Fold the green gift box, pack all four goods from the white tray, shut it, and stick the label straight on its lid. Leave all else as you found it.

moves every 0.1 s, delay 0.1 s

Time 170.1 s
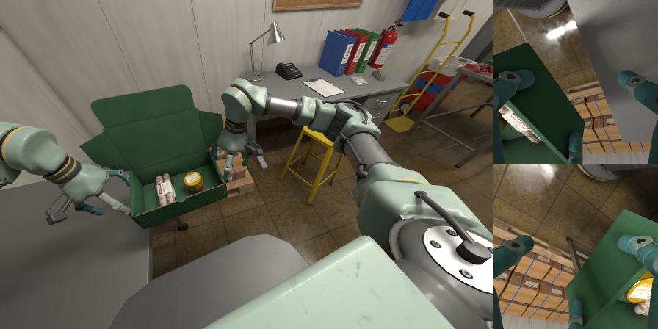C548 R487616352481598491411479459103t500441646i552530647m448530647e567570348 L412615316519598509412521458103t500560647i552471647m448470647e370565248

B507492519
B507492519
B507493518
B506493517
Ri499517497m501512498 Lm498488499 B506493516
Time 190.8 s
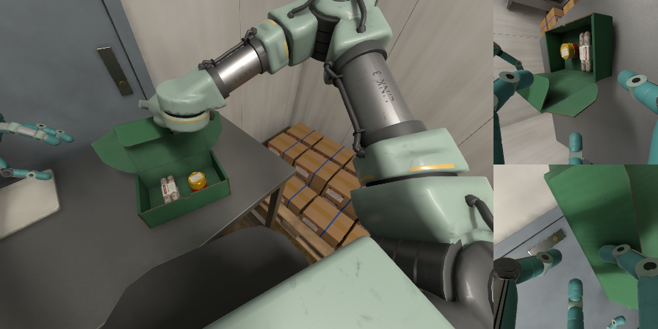C548 R445569362446546571445545429044t500473647i531521648m477513647e539515341 L391574326576563515464559428104t500560647i552470647m448470647e371553253

Ri506505501
Ri505502501
Ri504501501
R502501500i503500502
Ri502499501
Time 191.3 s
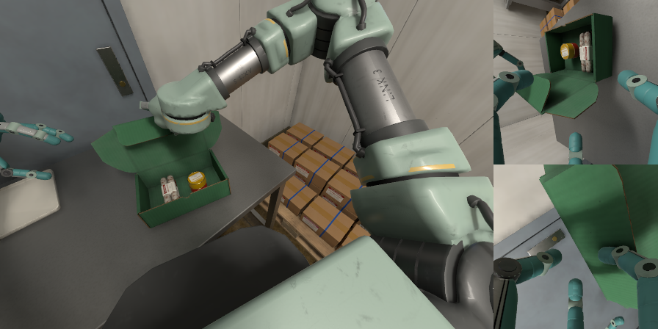C548 R445570362446547570445544429042t500473647i529520648m477513647e539515341 L391574326576563515464559428104t500560647i552470647m448470647e371553252

Ri501498501
Ri501497501
Ri501497501 L503500499
Ri502497501
Ri502498500
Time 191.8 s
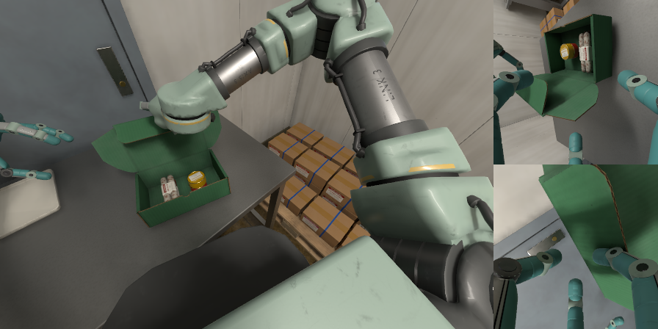C548 R445570362446547570445544429038t500473647i524515648m477513647e539515341 L391574326576563515464559428104t500560647i552470647m448470647e371553252

Ri502498500
hold
Ri502498500
R501496500t500496500i505500499m497502500 Lt500505500i504498500m496497500
R501480500499500499500t500488500i513505499m490506500 Lt500513500i511493500m488493500
R502460501497500497500t500480500i523512498m483510500 Lt500521500i518490500m482490500
